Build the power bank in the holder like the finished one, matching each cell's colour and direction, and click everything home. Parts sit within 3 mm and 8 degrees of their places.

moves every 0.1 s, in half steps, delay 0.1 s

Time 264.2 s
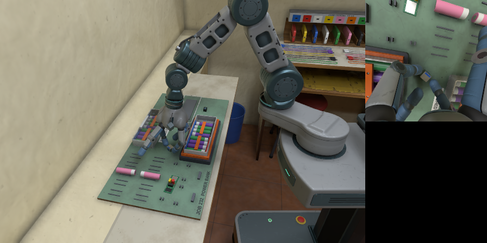C536 R482665438487599489434500575027t500477657i626500636m500523657r480500625e541549448

Rt500501500
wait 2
R500484500500492500500
R498470501502478499500
R498474501505454496500
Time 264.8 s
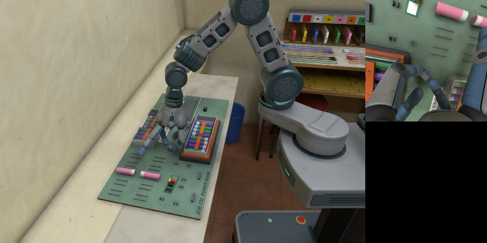C536 R482661439488599488429500570026t500478658i626500636m500522657r480500625e542548448

R497486499506430495500
R497494499509414496500
R500494500509408496500
R499496498510406498500
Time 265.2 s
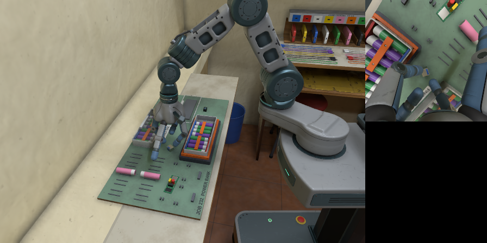C536 R482659439498599490402500518026t500478658i626500636m500522657r480500625e540549448

R498498496511406499500
R501498497510410502500
R501498497511418504500
R502500499508434503500
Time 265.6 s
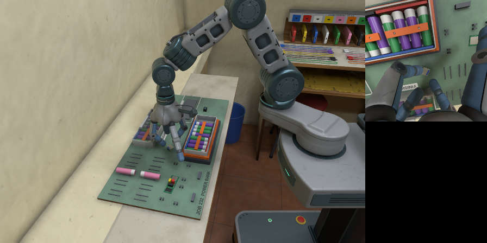C536 R482659438501600498411500453026t500478658i626500636m500522657r480500625e539550445

R500500500505450502500
R500500500503472501500
hold
hold
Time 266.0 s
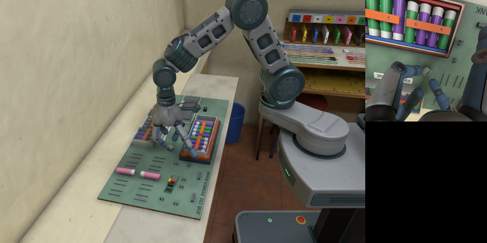C536 R482659438500600500425500434026t500478658i626500636m500522657r480500625e539550444

hold
Rt500502500m500498500
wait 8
R500516500
R500530500
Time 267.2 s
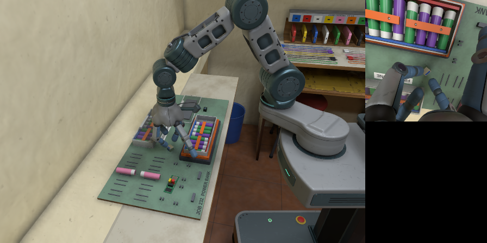C536 R482659438500600500425500434022t500480658i626500636m500520657r480500625e538551444

R500530500
R500520500500502500500
R500510500
hold
